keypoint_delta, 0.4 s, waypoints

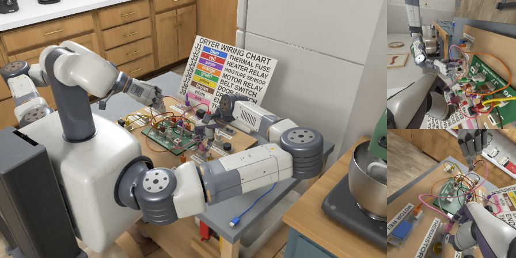R 23 739 958, -7 99 -11, -67 4 74, 9, tips 14 30 124, 15 65 125, 6 43 67, -10 41 59, -22 40 54. L -133 637 1076, 54 64 54, -71 0 71, 4, tips 16 -33 124, 16 -60 126, 7 -44 66, -10 -42 58, -21 -41 53. Base. Camera 789, -1 57 82, 100 2 0

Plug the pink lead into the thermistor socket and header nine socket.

R501491501502499497496499504t501498501i501499500m500500505r500500505l501499505 L500500501504501495497501501t500494498i501505499m500500500r500500499l500500500 B500500500
